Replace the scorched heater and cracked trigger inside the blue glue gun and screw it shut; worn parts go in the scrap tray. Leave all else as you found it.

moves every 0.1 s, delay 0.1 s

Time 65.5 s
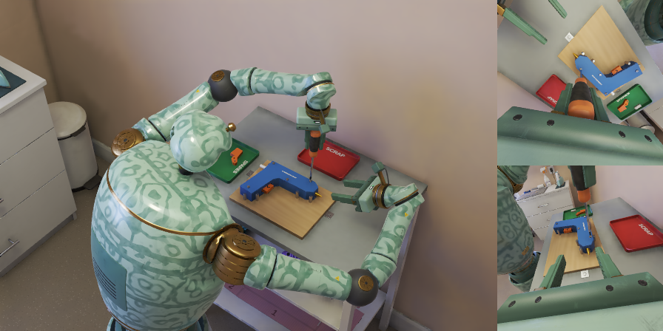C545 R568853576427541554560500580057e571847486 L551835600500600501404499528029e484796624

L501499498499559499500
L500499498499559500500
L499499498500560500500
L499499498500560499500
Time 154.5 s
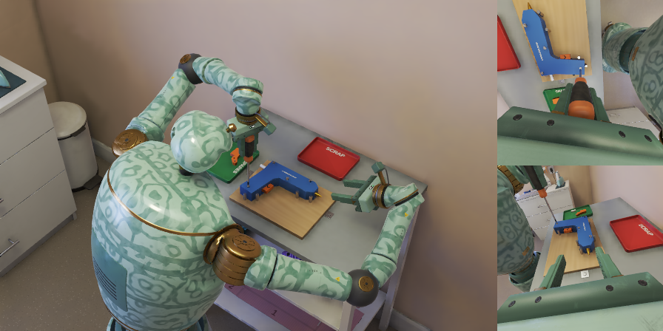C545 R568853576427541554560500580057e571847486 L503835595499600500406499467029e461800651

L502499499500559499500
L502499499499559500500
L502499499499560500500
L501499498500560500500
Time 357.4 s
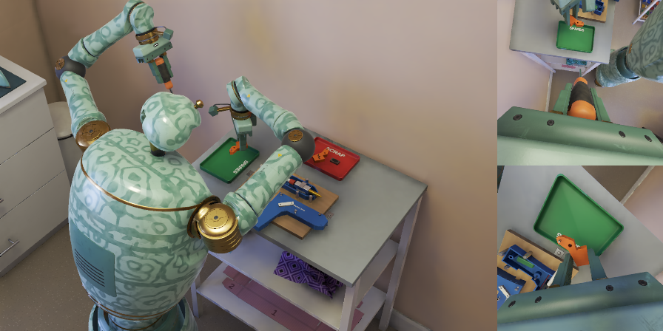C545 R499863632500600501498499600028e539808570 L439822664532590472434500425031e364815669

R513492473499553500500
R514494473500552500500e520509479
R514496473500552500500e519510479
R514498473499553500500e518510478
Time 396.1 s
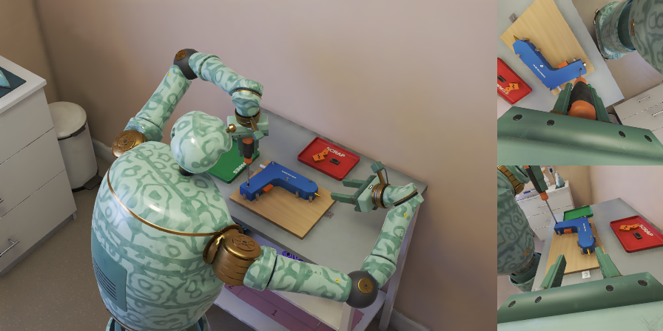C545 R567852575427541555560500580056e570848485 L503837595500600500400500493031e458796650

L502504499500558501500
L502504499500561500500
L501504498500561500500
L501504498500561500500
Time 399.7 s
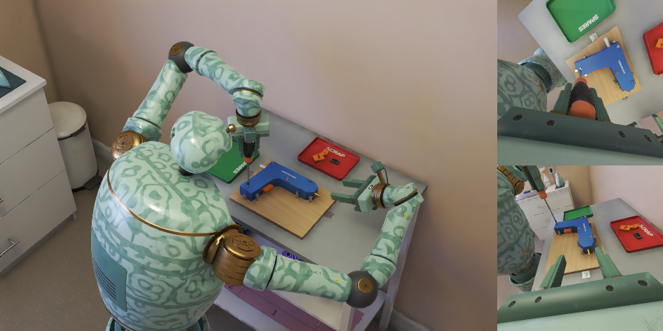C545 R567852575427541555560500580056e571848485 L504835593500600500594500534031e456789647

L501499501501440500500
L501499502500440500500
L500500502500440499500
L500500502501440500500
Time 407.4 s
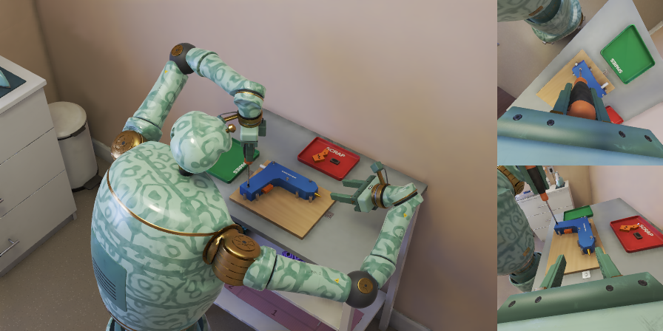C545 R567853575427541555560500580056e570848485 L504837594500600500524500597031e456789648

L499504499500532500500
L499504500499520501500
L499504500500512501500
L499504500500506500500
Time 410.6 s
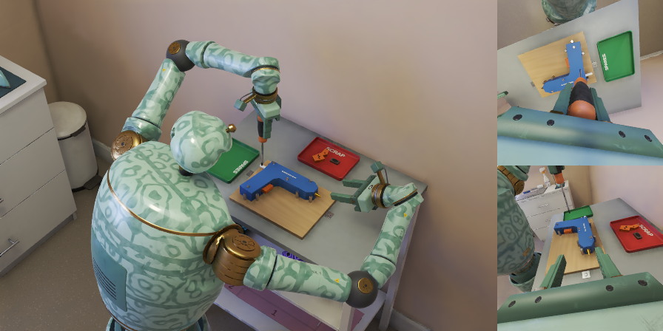C545 R567852575427541555560500580056e570848485 L517829613500600499443500582031e455787647

L518503527501441500500
L511504517501441500500
L505504508501445500500
L501502502501465500500
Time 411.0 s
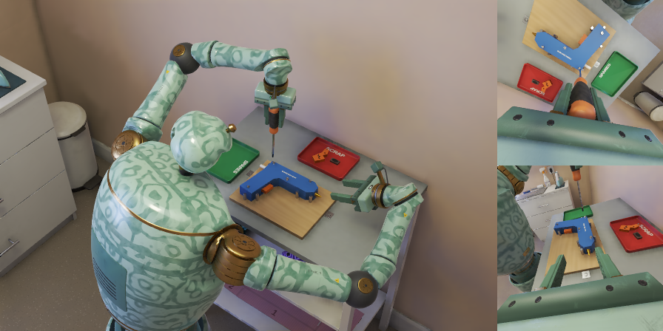C545 R567853575427541555560500580056e570848485 L523830621500600500401500513031e457790648

hold
hold
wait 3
L499500498
L499500498500499500500
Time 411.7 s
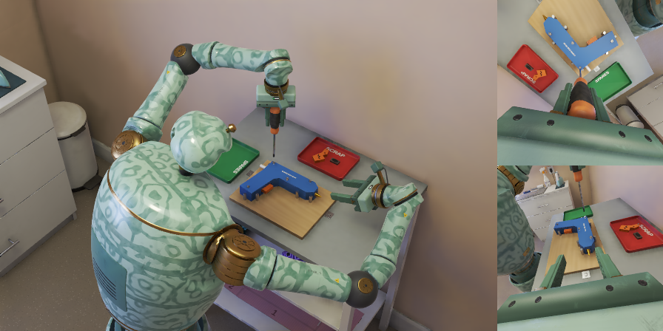C545 R567852575427541555560500580056e570848485 L523831621500600501400500501031e457790648

hold
hold
L499501500500481500500
L498503500500461500500
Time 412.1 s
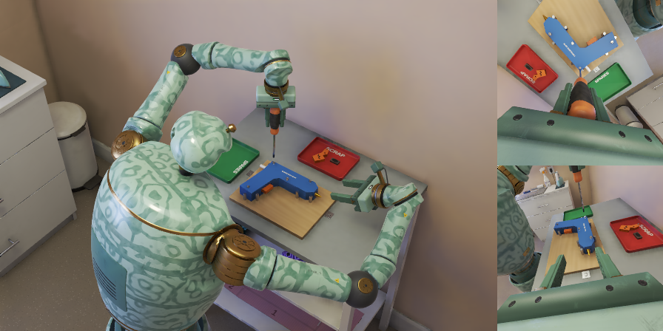C545 R567852575427541555560500580056e570848485 L523831620500600500400500498031e457791648

L498504500500452500500
L498504499500451500500
L498504499500451500500
L498504499500451500500
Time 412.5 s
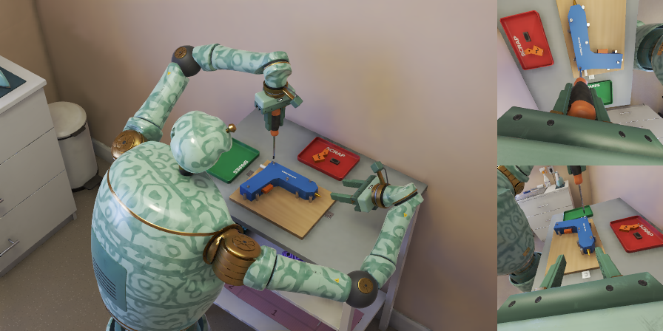C545 R567853575427541555560500580056e570848485 L522833620500600500424500435031e458794650

L499504499500452500500
L499504498500455500500
L499507498500471500500
L499510499500492500500
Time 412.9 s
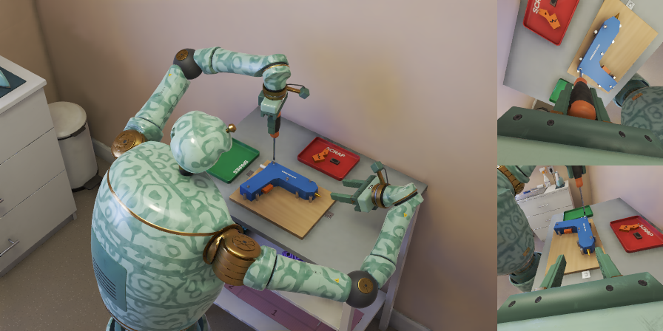C545 R567853575427541555560500580056e570848485 L522835620500600500479500402031e459798651

L500507501500522500500
L500504501500546500500
L501504502500558500500
L501504502500561500500
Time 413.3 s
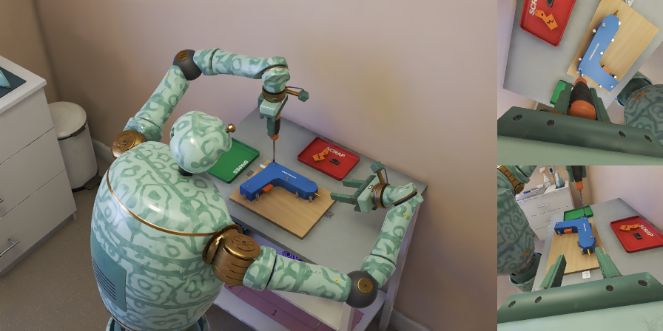C545 R567852575427541555560500580056e570848485 L522836620500600500444500417031e458797651

L502504501500561500500
L502504501500561500500
L502504500500561500500
L501504500500561500500
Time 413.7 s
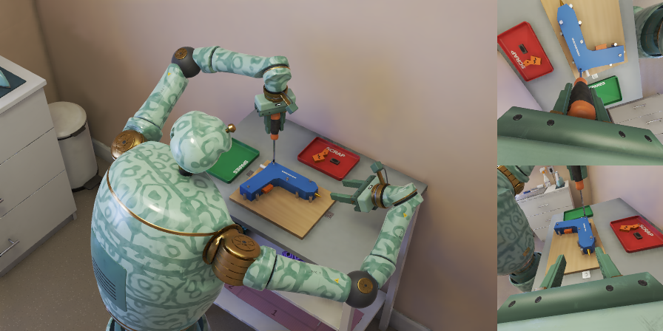C545 R567853575427541555560500580056e570848485 L523837621500600500401500489031e457794650

L501504499500562500500
L501504499500562500500
L501504499500561500500
L501504498500561500500
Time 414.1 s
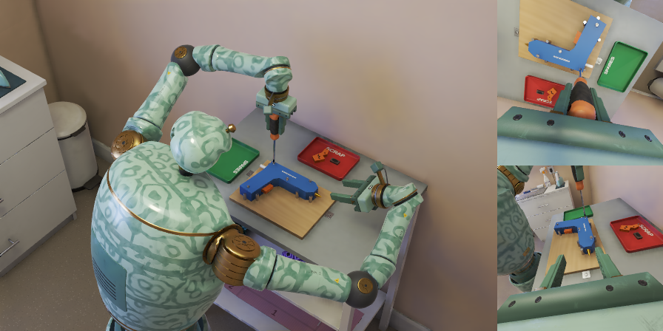C545 R567852575427541555560500580056e570848485 L524837620500600500427500569031e457791648

L501504498500561500500
L500504498500561500500
L500504498499561500500
L499504498499561500500
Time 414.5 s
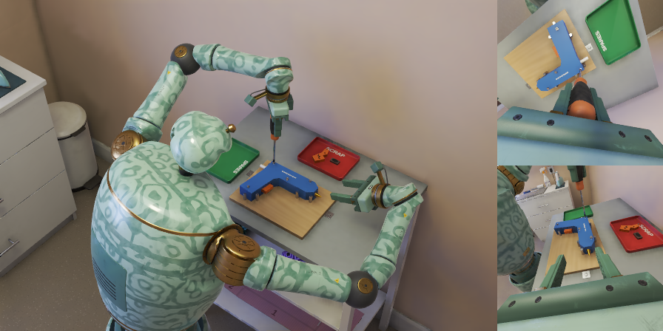C545 R567852575427541555560500580056e570848485 L524837620500600500505500600031e457790647

L499504498500561500500
L498504498500562500500
L498504499499562500500
L498504499499561500500
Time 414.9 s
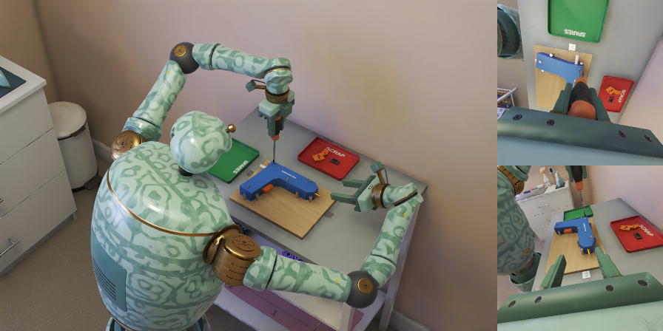C545 R567852575427541555560500580056e570848485 L524837619500600501580499560031e457788647

L498504499500561500500
L498504500500561500500
L498504501499561500500
L498504501499561500500
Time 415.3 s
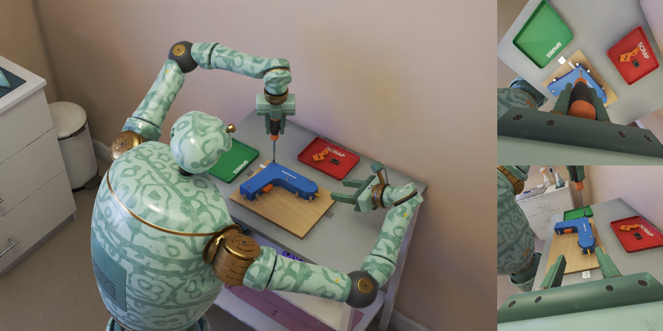C545 R567852575427541555560500580056e570848485 L523837619500600500598500479031e456787647

L498504501500561500500
L498504501500558500500
L499504501500538500500
hold
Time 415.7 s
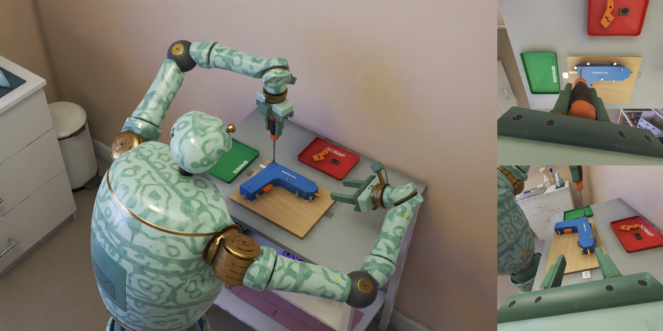C545 R567852575427541555560500580056e570848485 L522837619500600500551500414031e455786647

hold
hold
L499499500499501500500
L499494500499497500500
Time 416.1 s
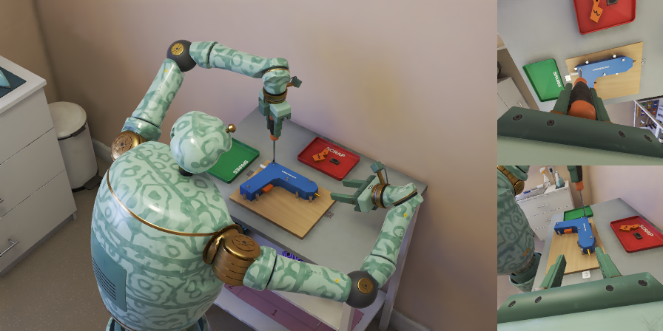C545 R567853575427541555560500580056e570848485 L522837619500600500547500411031e455786647

L500493499500477500500
L500495498500454500500
L501498498500443500500
L502499499500440500500
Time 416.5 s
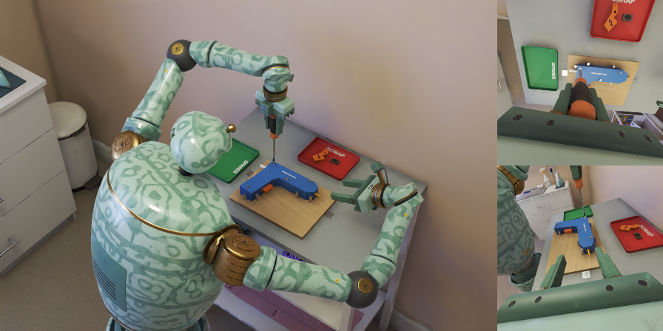C545 R567852575427541555560500580056e571848485 L522835619500600500585500448031e455786646

L502499499500440500500
L501499500500440500500
L501500501500440500500
L501500501500440500500
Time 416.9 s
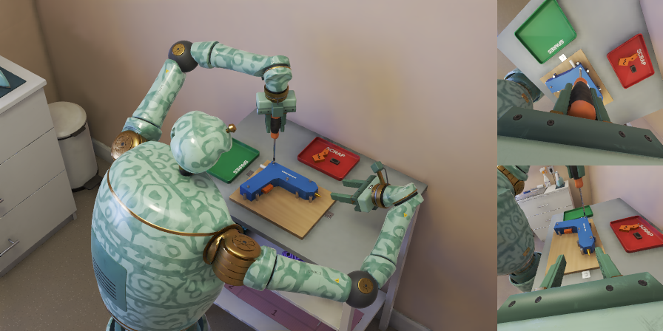C545 R567852575427541555560500580056e570848485 L523835619500600500595500532031e456787646

L501499500500441500500
L501499500500441500500
L501499501500440501500
L500500502500440501500
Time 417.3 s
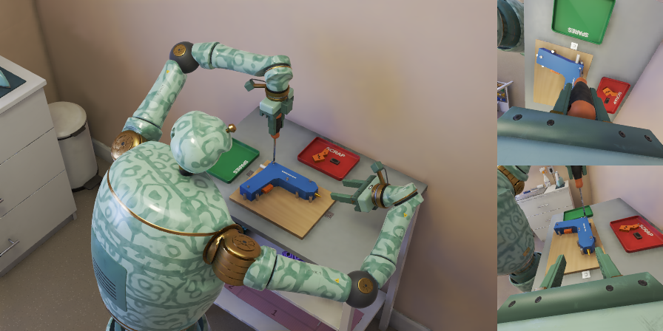C545 R567852575427541555560500580056e570848485 L524835619500600500538500593031e457788647

L499500502500440500500
L499499502501440500500
L499499502500440500500
L498499501500440501500
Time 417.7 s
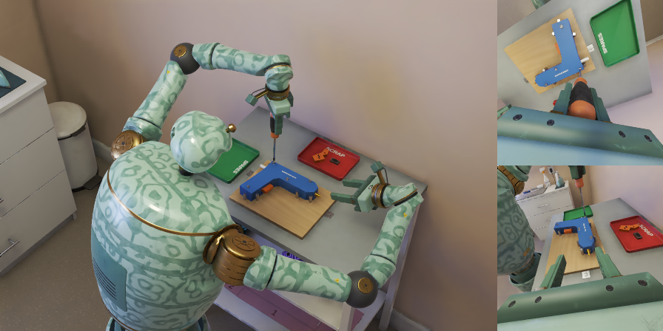C545 R567852575427541555560500580056e570848485 L524835620500600500454500589031e457790648

L498500501500440501500
L498499500500440500500
L497499500500440500500
L497499500500440500500
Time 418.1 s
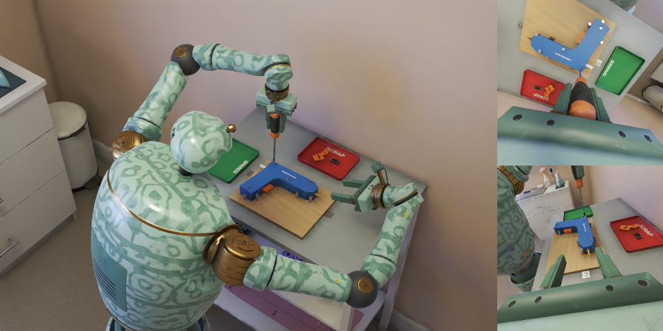C545 R567852575427541555560500580056e570848485 L523835621500600500402500522031e457792649

L497501500500440501500
L497503499500444501500
L498505499500465500500
L499507500500490500500
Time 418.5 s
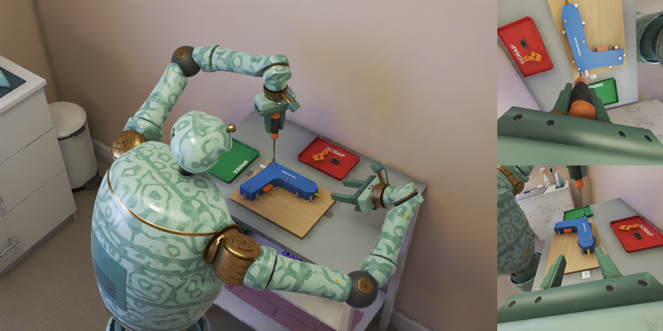C545 R567853575427541555560500580056e570848485 L522836621500600500413500451031e457794650

L500505500500522500500
L501503500500546500500
L502503500500558500500
L502503500500560500500
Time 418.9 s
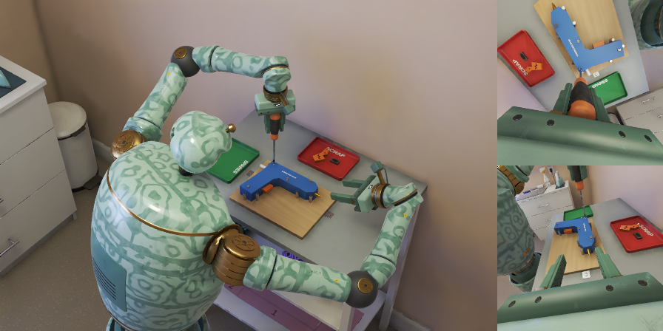C545 R567853575427541555560500580056e570848485 L523837621500600500400500500031e457793650

L501503499500561500500
L501503499500561500500
L501503498500561500500
L501503498500561500500
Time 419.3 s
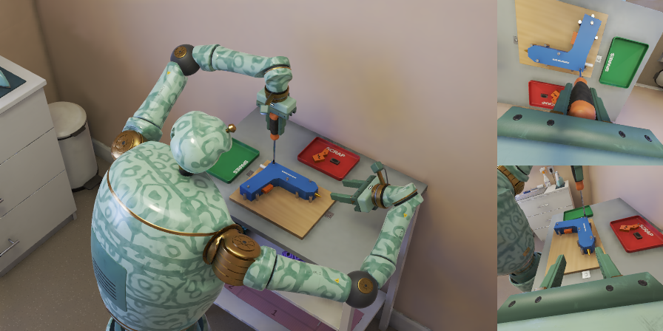C545 R567852575427541555560500580056e570848485 L524837620500600500435500576031e457791648

L500503498500561500500
L500503498500561500500
L500503498500562500500
L499504498500562500500
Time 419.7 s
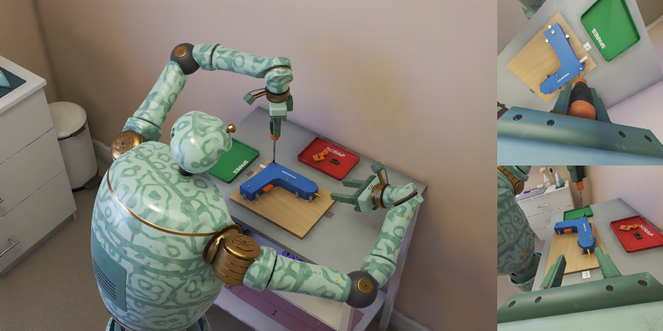C545 R567852575427541555560500580056e570848485 L524837619500600500517500599031e457789647

L499504498500561500500
L498504499500561500500
L498504499500561500500
L498504499500561500500
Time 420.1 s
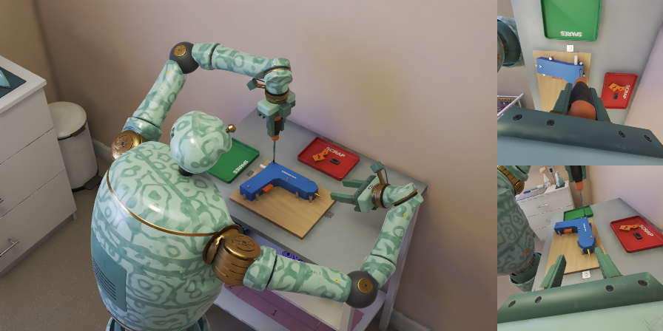C545 R567852575427541555560500580056e570848485 L523837619500600500586500551031e456788647

L498504500500561500500
L498504500500561500500
L498504501500561500500
L498504501500561500500
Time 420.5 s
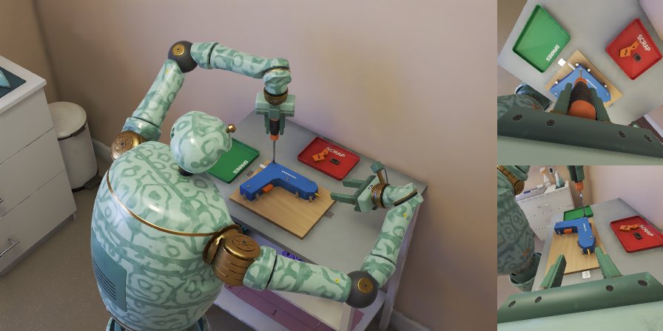C545 R567852575427541555560500580056e570848485 L523837619500600500595500468031e456787647

L498504501500561500500
L498504501500558500500
L499504501499538500500
hold
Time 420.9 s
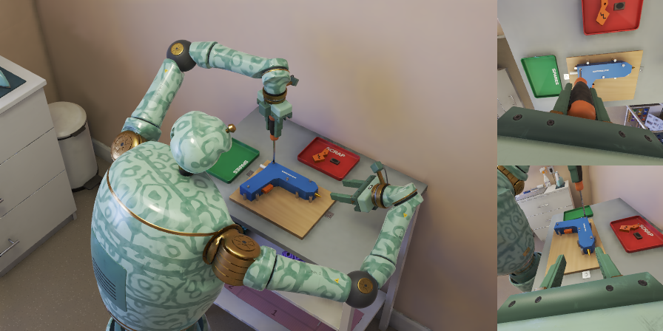C545 R567852575427541555560500580056e570848485 L522837619500600501548500413031e455786647

hold
hold
L500498500
L500494500500497500500
L500493499500477500500
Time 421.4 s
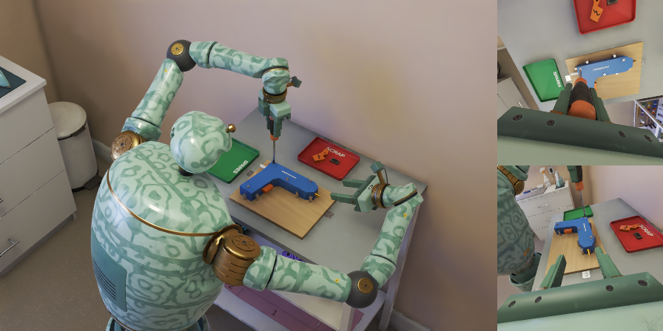C545 R567853575427541555560500580056e571848485 L522836619500600500547500412031e455786646

L500495498500454500500
L501498498500443500500
L502500499500441500500
L502500499500440500500
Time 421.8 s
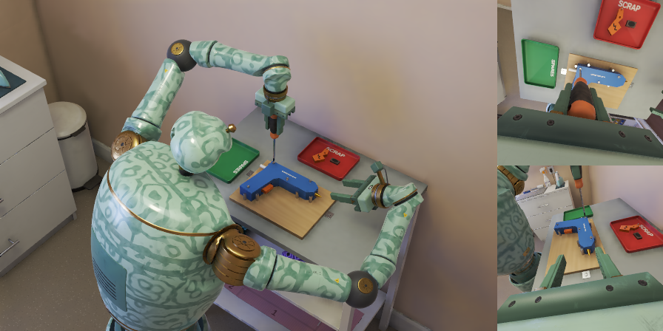C545 R567852575427541555560500580056e571848485 L523835619500600500591500457031e455786646

L501499499500440500500
L501499500500440500500
L501499501500440500500
L501500501500440500500
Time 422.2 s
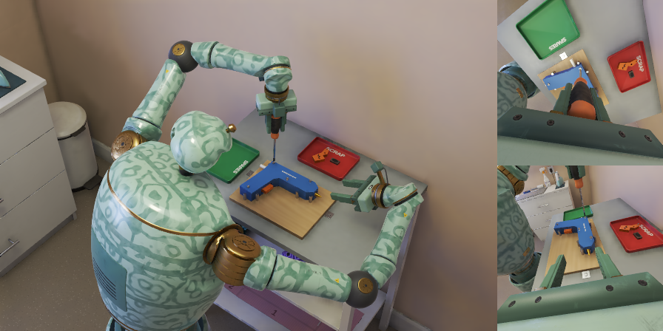C545 R567852575427541555560500580056e570848485 L523835619500600500591500542031e456787646

L501499501500440500500
L500499501500440500500
L500499501500440501500
L499500502500441501500
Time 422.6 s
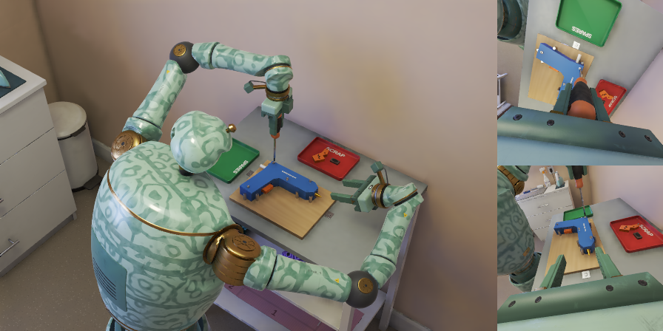C545 R567852575427541555560500580056e570848485 L524835619501600500527500596031e457788647

L499500502500441500500
L499499502500440500500
L498499501500440501500
L498499501500440501500
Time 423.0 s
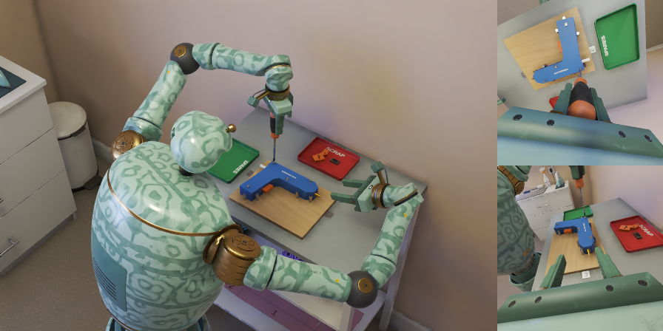C545 R567852575427541555560500580056e570848485 L524835620500600500444500583031e457790648

L498499501501440500500
L497499500500440500500
L497500500500440501500
L497501499500440501500
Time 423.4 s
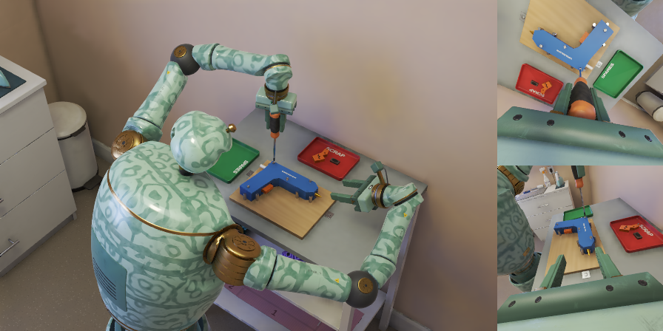C545 R567852575427541555560500580056e570848485 L523835621500600500401500511031e457792649

L498503499500444501500
L498505499500464500500
L499506500500490500500
L500505500500522500500
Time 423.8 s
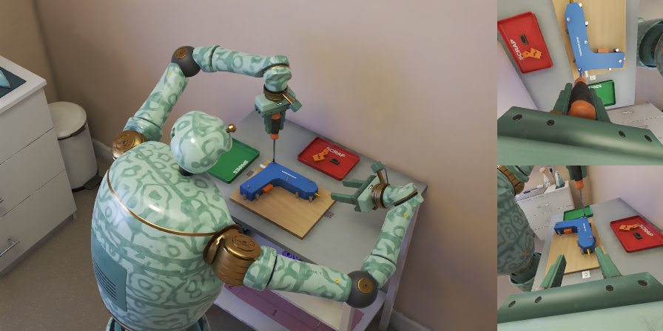C545 R567853575427541555560500580056e570848485 L522837621500600500413500450031e457794650

L501503500500546500500
L502503500500558500500
L502503500500561500500
L501503499500561500500
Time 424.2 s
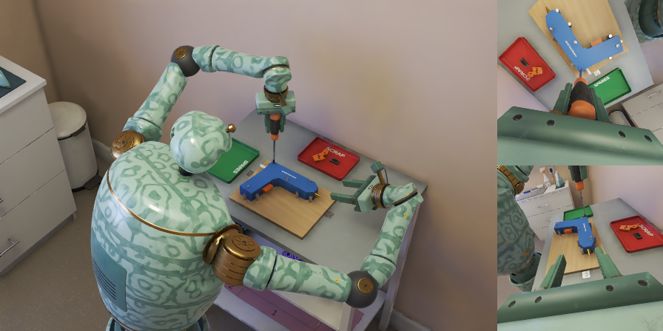C545 R567853575427541555560500580056e570848485 L523837621500600500401500511031e457792649

L501503499500561500500
L501503498500561500500
L501503498500561500500
L500503498500561500500
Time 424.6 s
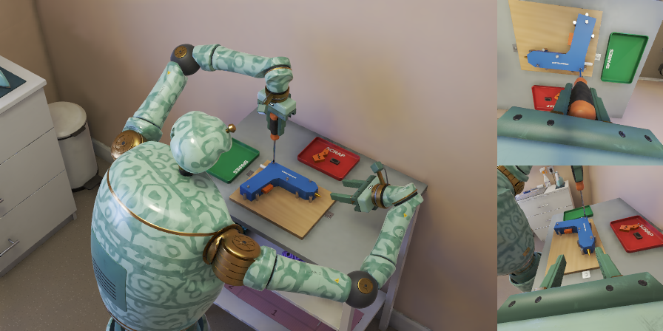C545 R567852575427541555560500580056e570848485 L524837620500600500444500583031e457790648

L500503498499561500500
L499504498499561500500
L499504498500561500500
L499504498500561500500
